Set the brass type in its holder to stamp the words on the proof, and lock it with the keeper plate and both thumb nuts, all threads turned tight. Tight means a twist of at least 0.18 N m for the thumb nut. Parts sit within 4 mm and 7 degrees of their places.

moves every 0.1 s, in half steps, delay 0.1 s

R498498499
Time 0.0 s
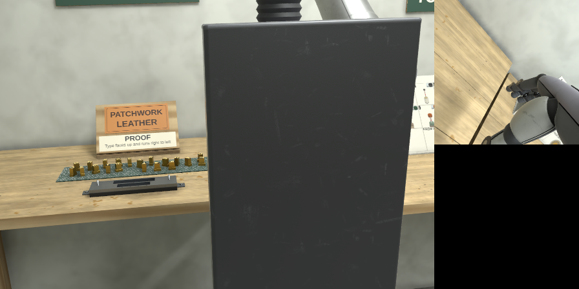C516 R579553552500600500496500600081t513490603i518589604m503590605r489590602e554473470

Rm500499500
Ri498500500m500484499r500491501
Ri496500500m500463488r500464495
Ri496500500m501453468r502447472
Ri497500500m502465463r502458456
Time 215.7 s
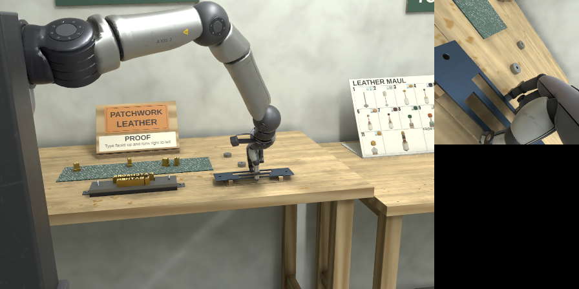C516 R526603536500600500486500599034t513506605i513569605m506536557r492534551e498501483

Rm500500498r500500498
R497494500
R497486500
R498476499m500501498r500501499
R498464499e495472496
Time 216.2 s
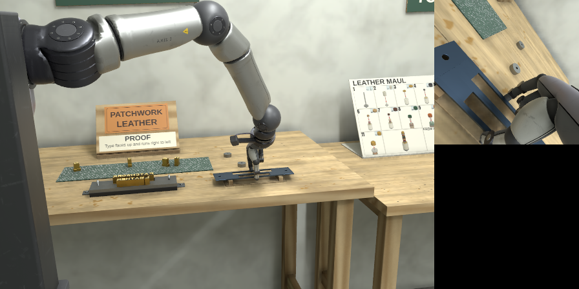C516 R526602536500600500486500599034t513507605i513570606m506536554r492534549e498500483

R498456499
R497452497r500501499
R488454498
R470460496
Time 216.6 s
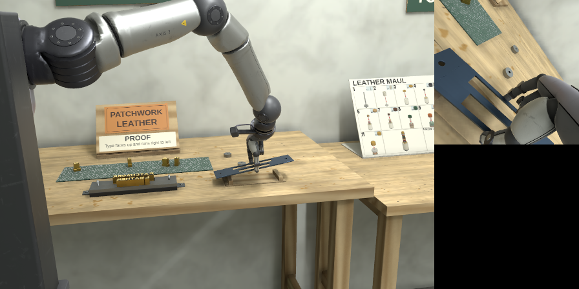C516 R526596536500600500486500599034t513507605i513570606m506537553r492535548e497495482

R447472493
R419484488e499458473
R401492486e507464459
R389496484e512474453
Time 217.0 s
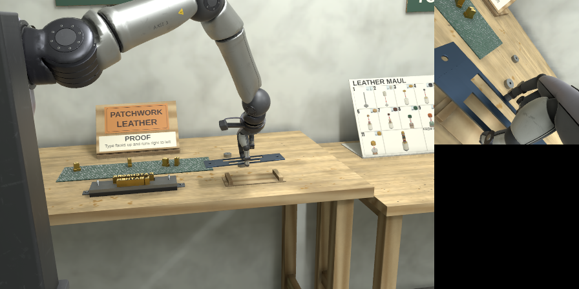C516 R518592535500600500487500599034t513507605i513570606m506537553r492536547e495488481

R389496484e515484450
R396496485e517494454
R401496486e502488481
R399496485e469468534
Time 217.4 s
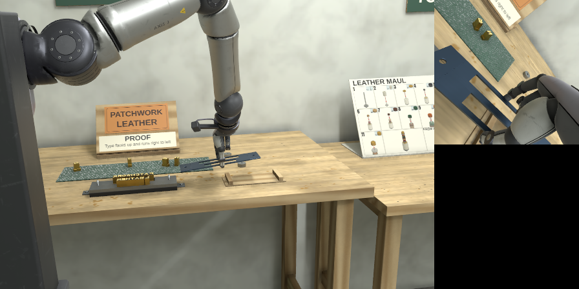C516 R501592533500600501487499599034t513507605i513570606m506537553r492536547e498485472

R392498484
R386500484
R385500486
R386500484
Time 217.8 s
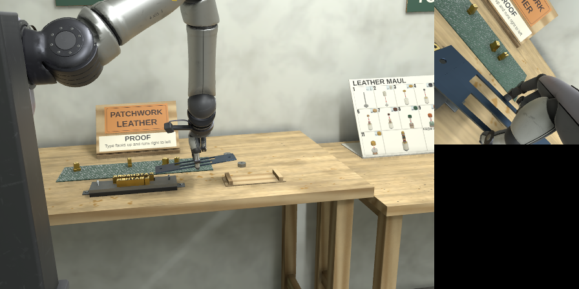C516 R484591530500600500486500599034t513507605i513570606m506537553r492536547e491479481

R386500484
R385500483
R385498483
R385498483
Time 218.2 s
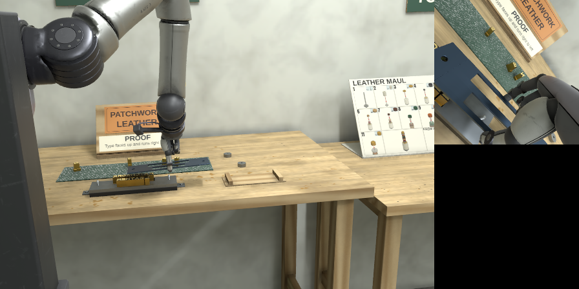C516 R466592528500600500486500599034t513507605i513570606m506537553r492536547e478475493

R387498483
R402504484
R422510485
R449514489
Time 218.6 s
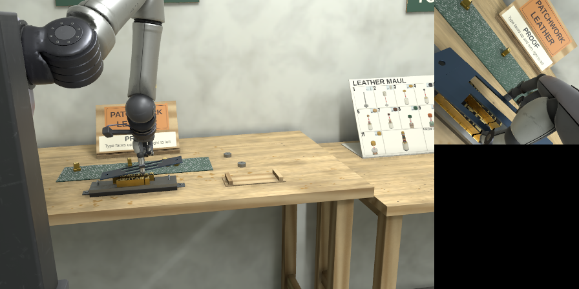C516 R448592525500600500486500599034t513507605i513570606m506537553r492536547e463475504

R474512494
hold
hold
hold
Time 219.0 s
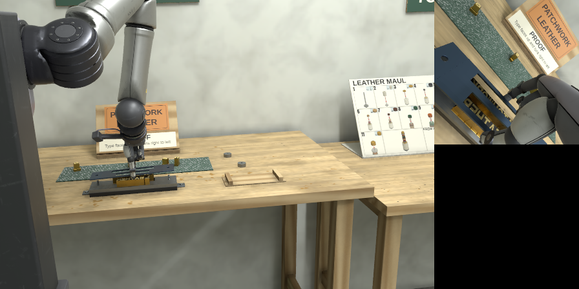C516 R445594525500600500486500599034t513507605i513570606m506537553r492536547e461477506

Rt502518498r499501500
hold
hold
R498502499502500501500
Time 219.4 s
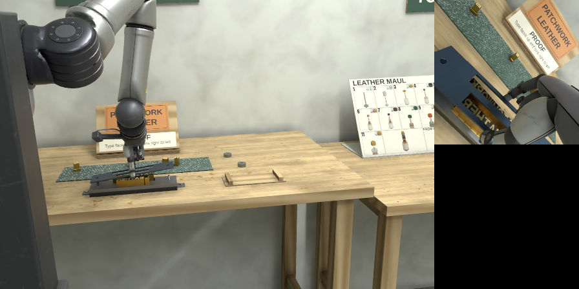C516 R444594525500600500486500599034t513507605i513570606m506537553r491536547e461478506

R500508500502502504500
R500512500
R500510500
R498506499
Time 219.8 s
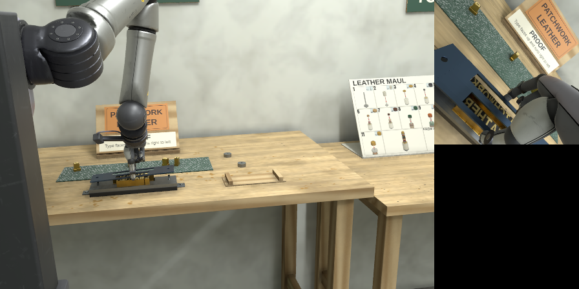C516 R445596525498600501487499599034t514507605i513570606m506537553r491537547e462479506

hold
hold
hold
R498498499501498498500
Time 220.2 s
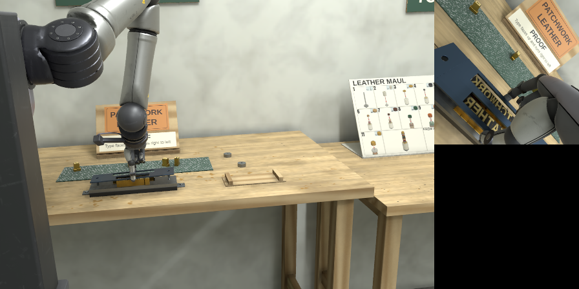C516 R445597525498600501487499599034t514507605i513570606m506537553r491537547e462480507

R497500497503496497500
hold
R496498499503498497500
hold
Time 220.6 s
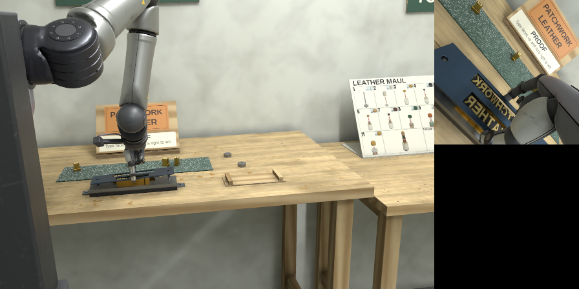C516 R445597525499600502486498599034t514507605i513570606m506537553r491537547e462481507

hold
R498498499
hold
hold
R498502499
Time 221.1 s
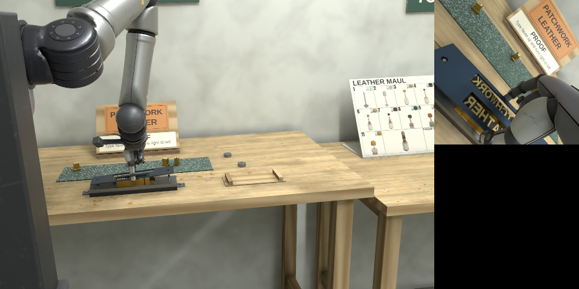C516 R444597525500600502486498599034t514507605i513570606m506537553r491537547e461481507

R500504497
hold
R498502499
R498502499
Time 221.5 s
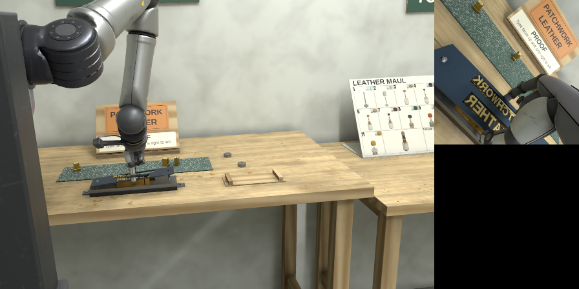C516 R445598525500600502486498599034t514507605i513570606m506537553r491537547e462482508

hold
R498500499502502501500
R498500499
R498500499500500500500
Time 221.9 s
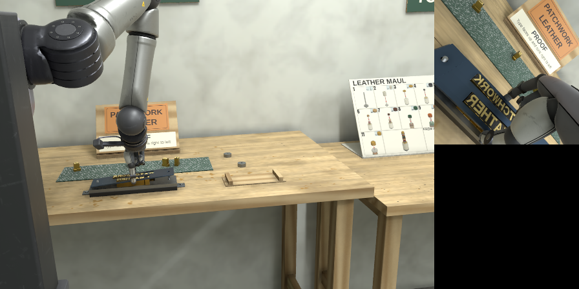C516 R445598525500600503486497599034t514507605i513570606m506537553r491537547e462482508

hold
R498500499500500500500
R498500499
R498502499
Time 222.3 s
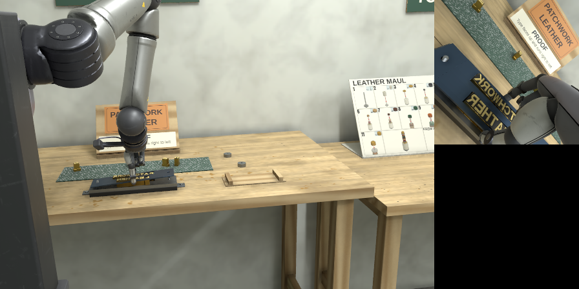C516 R445599525499600502486497599034t514507605i513570606m506537553r491537547e462483508

R500500500500500500500
R498500499
hold
R498498499
hold
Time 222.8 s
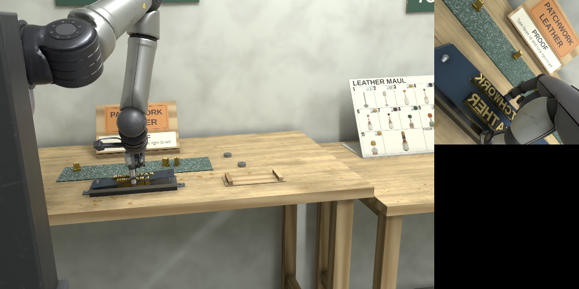C516 R445599525499600502486497599034t514507605i513570606m506537553r491537547e462483508

hold
R498500499
R498504499
R498506499
R498506499
R498506499
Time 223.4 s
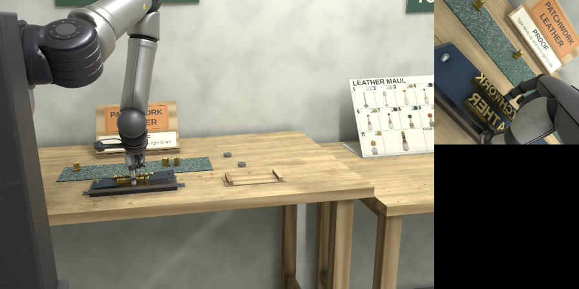C516 R445600525499600502486498599034t514507605i513570606m506537553r491537547e462484509

R498506499
Rt500518498i501482497
hold
hold
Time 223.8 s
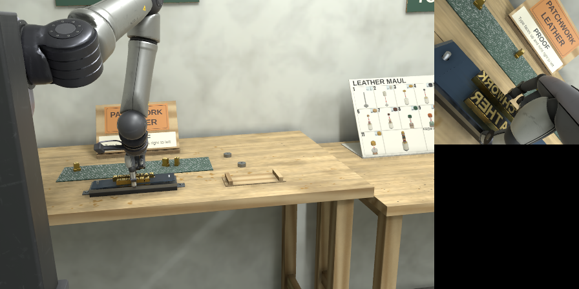C516 R445601525499600502486498599034t513507604i513569605m506537553r491537547e462485509

R498502499t500514499i501487498
R498504499t500505500i500495500
Rt500499500i500501500
Rt500498500i500502500
Rt500497500i500503500
R497500500t500496500i500504500
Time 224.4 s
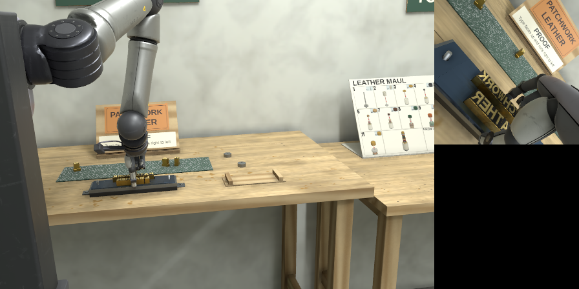C516 R445601525499600502486498599037t513504604i513571605m506537553r491537547e462486509

R497494500i500506500m500499504r500499503
R497486500m500500505r501498505
R498472499t500501500i500502500m500500505r501498506
R498462499m500500505r500499505
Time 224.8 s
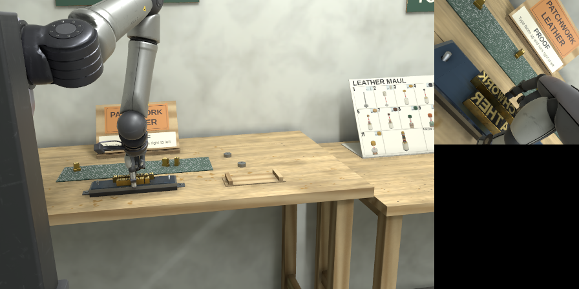C516 R445601525499600502486498599044t513500604i513577605m506537556r491535550e462485509

R498458499i500499500m500500504
R500460500500502500500m500500503
R512468504500516500500
R527474514500534500500m500500501
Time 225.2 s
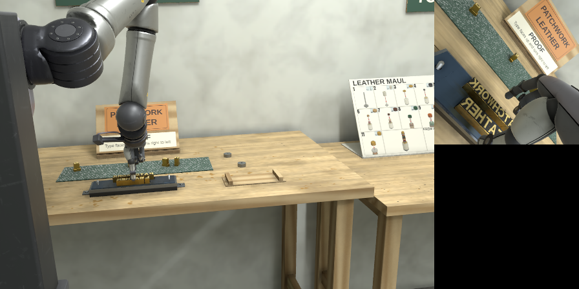C516 R445595525499600502486498599042t513502604i513577605m506537561r491534555e462479506

R550482528500558500500
R569490539498578499500
R583494547498592499500
R593498553498598499500
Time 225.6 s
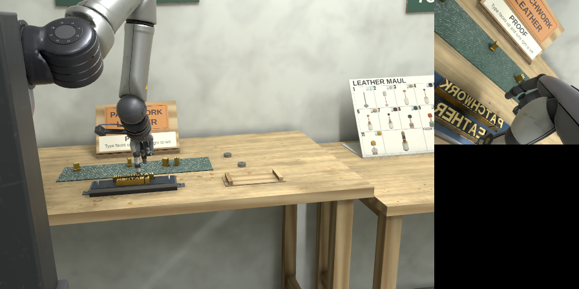C516 R451592528500600502512498599042t513502604i513577605m506537562r491534555e460475504

R602498555500600500500
R608498557500600500500e456508519
R616498561500600500500e442518527
R618498561498594499500
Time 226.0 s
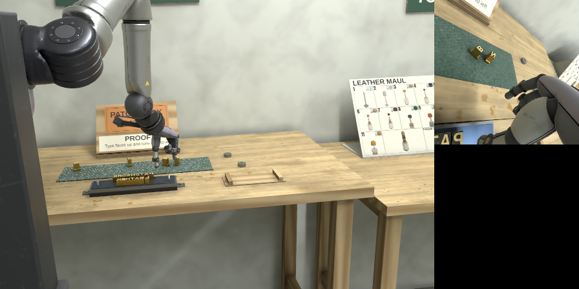C516 R468592537501600501562499578042t513502604i513577605m506537562r491534555e455475506

R602496558500578500500e397548540
R580496550502558501500e403556537
R563494546504544501500e447548527
R557496541504536501500e515530513
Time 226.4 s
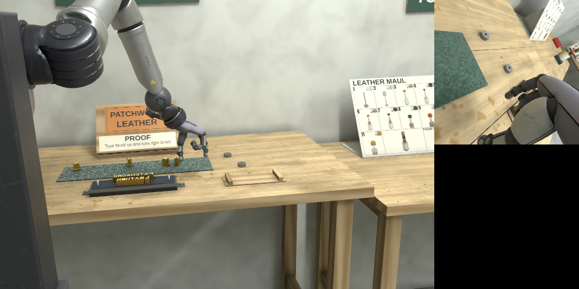C516 R486592546501600499591500542042t513502604i513577605m506537562r491534555e441481512

R571498545503540500500e592520498
R595500552500546500500e637532488
R617500559499550502500e645556484
R624498563499546502500
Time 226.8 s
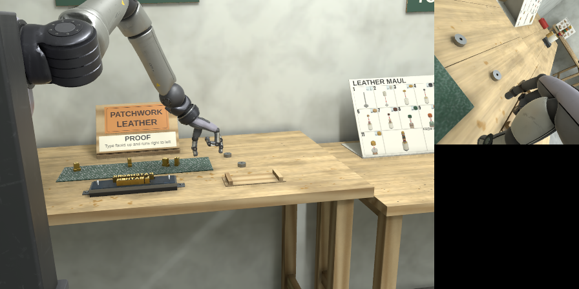C516 R497592554501600501598499521042t513502604i513577605m506537562r491534555e450486513

R614502557499536502500
R596506547500524500500
R566512530500514500500
R537514515
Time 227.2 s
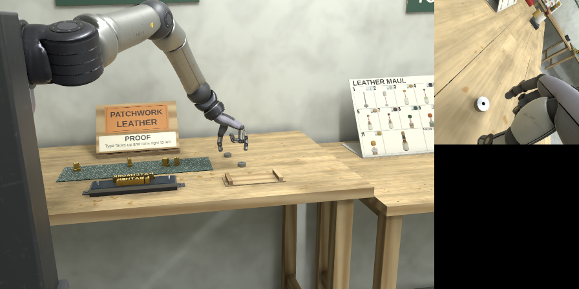C516 R515593564500600499600500500042t513502604i513577605m506537562r491534555e467500511

R515512504
hold
hold
hold
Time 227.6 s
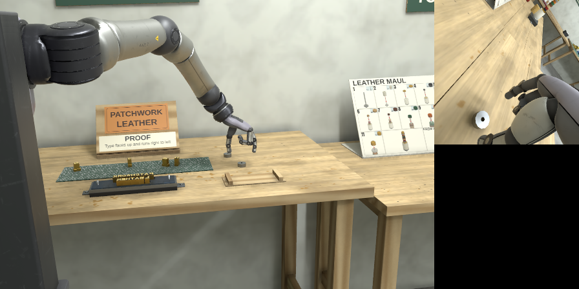C516 R520595566500600499600500496042t513502604i513577605m506537562r491534555e470507511

R498498499
hold
R497502497t500506500i500493500
R498512496t500502500i500498500
R497522495501502498500t500507500i500493500m500500499
R498532496t500504500i500495500m500500501
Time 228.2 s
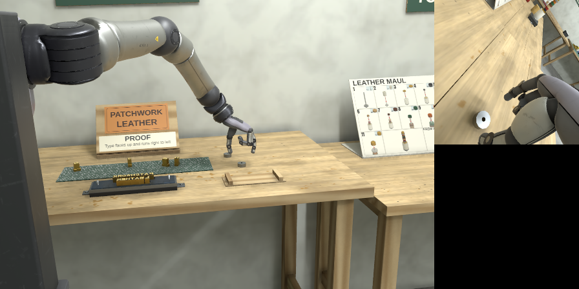C516 R520596566500600499600500497037t513505604i513573605m506537562r491534555e470507511

R497534497t500504500i500495500m500500501
R498534499t500503500i500496500
R498530499t500504500
R500524497t500505500i500495500m500500499
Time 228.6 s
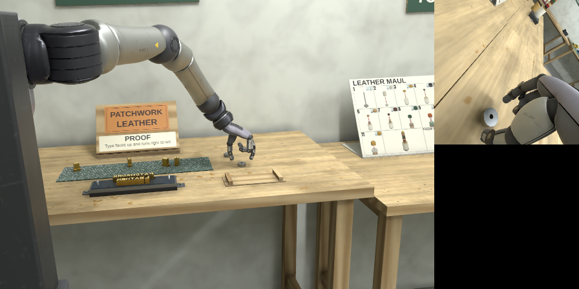C516 R520601566500600500600500496030t513509604i513567605m506537563r491534555e469512511

R497518497t499500500i500499500
Rt500501500i500501500
hold
Ri500501500m500500501
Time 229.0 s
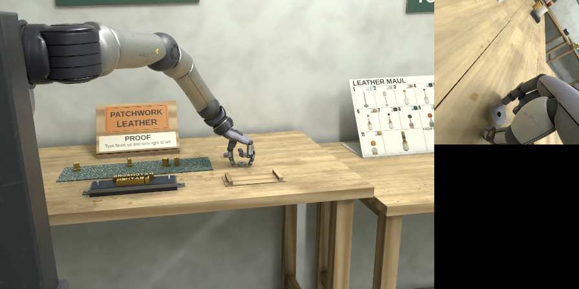C516 R520605566500600500600500496026t512512604i513565605m506537562r491534555e469516511

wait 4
R500496497
hold
hold
hold
Rt500505500i500495500
hold
Ri500495500
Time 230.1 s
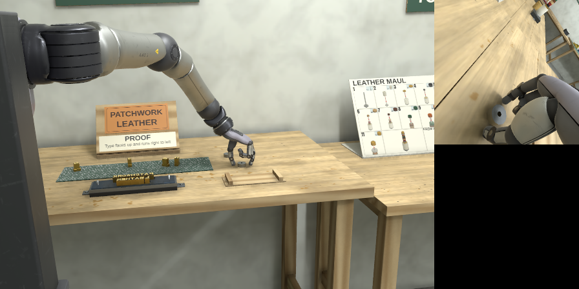C516 R520605566500600500600500496022t513515604i513563605m506537563r491534555e469516511

Rt500504500i500495500
Rt500504500i500495500
Rt500504500i500495500
Rt500504500i500495500
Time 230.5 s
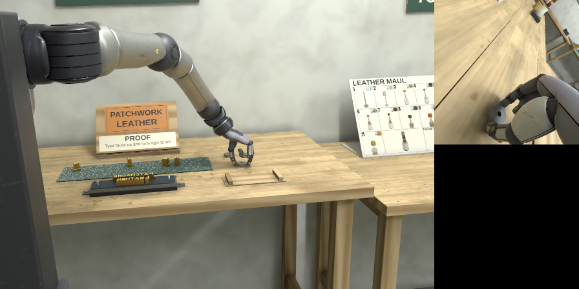C516 R520605566500600500600500496015t513519604i513558605m506537563r491534555e469516511

Rt500501500i500498500
Rt500506498i501493498m500500498
Rt501512497i502488496m500500497r500500498
Rt501514496i502487495
